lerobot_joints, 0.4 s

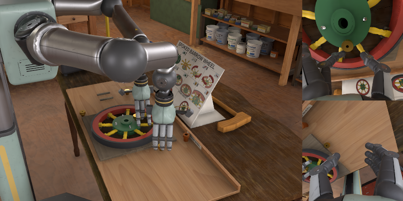R joints 112 69 -127 123 -73 -2 -100, 409 -364 926, 0 0 -100, -49 -87 0, 64, tips 0 -42 145, 23 40 146, 0 40 146, -23 40 147. L joints 87 2 -112 89 -69 -3 73, 454 -43 837, 0 1 -100, 26 96 1, 37, tips 0 29 145, 23 -102 129, 0 -26 147, -23 -100 131. Torso joints 770. Base. Camera 20 -1168 1587, 34 80 -49, 92 -40 0
{"right_j1.pos": 112.5, "right_j2.pos": 69.2, "right_j3.pos": -126.7, "right_j4.pos": 122.5, "right_j5.pos": -72.5, "right_j6.pos": -1.9, "right_j7.pos": -100.1, "right_grip.pos": 51, "right_thumb_x.pos": 0.0, "right_thumb_y.pos": -42.2, "right_thumb_z.pos": 144.8, "right_index_x.pos": 23.0, "right_index_y.pos": 39.5, "right_index_z.pos": 146.4, "right_middle_x.pos": 0.0, "right_middle_y.pos": 39.7, "right_middle_z.pos": 146.2, "right_ring_x.pos": -23.0, "right_ring_y.pos": 39.9, "right_ring_z.pos": 147.0, "left_j1.pos": 87.1, "left_j2.pos": 1.6, "left_j3.pos": -111.7, "left_j4.pos": 89.4, "left_j5.pos": -68.6, "left_j6.pos": -2.9, "left_j7.pos": 72.6, "left_grip.pos": 29, "left_thumb_x.pos": 0.0, "left_thumb_y.pos": 29.2, "left_thumb_z.pos": 145.3, "left_index_x.pos": 23.0, "left_index_y.pos": -102.3, "left_index_z.pos": 129.2, "left_middle_x.pos": 0.0, "left_middle_y.pos": -25.6, "left_middle_z.pos": 146.6, "left_ring_x.pos": -23.0, "left_ring_y.pos": -100.1, "left_ring_z.pos": 131.4, "t1.pos": 770.3, "forward.pos": 0.0, "left.pos": 0.0, "turn_left.pos": 0.0}

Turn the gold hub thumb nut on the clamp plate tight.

{"right_j1.pos": 112.1, "right_j2.pos": 69.3, "right_j3.pos": -127.0, "right_j4.pos": 122.4, "right_j5.pos": -72.0, "right_j6.pos": -2.4, "right_j7.pos": -100.4, "right_grip.pos": 51, "right_thumb_x.pos": 0.0, "right_thumb_y.pos": -42.8, "right_thumb_z.pos": 144.7, "right_index_x.pos": 23.0, "right_index_y.pos": 39.2, "right_index_z.pos": 146.4, "right_middle_x.pos": 0.0, "right_middle_y.pos": 39.3, "right_middle_z.pos": 146.1, "right_ring_x.pos": -23.0, "right_ring_y.pos": 39.8, "right_ring_z.pos": 147.1, "left_j1.pos": 85.6, "left_j2.pos": -0.7, "left_j3.pos": -111.1, "left_j4.pos": 95.2, "left_j5.pos": -69.7, "left_j6.pos": -6.5, "left_j7.pos": 80.0, "left_grip.pos": 28, "left_thumb_x.pos": 0.0, "left_thumb_y.pos": 27.2, "left_thumb_z.pos": 145.1, "left_index_x.pos": 23.0, "left_index_y.pos": -101.7, "left_index_z.pos": 129.6, "left_middle_x.pos": 0.0, "left_middle_y.pos": -24.8, "left_middle_z.pos": 146.3, "left_ring_x.pos": -23.0, "left_ring_y.pos": -103.2, "left_ring_z.pos": 128.5, "t1.pos": 774.2, "forward.pos": 0.4, "left.pos": -0.3, "turn_left.pos": 0.0}
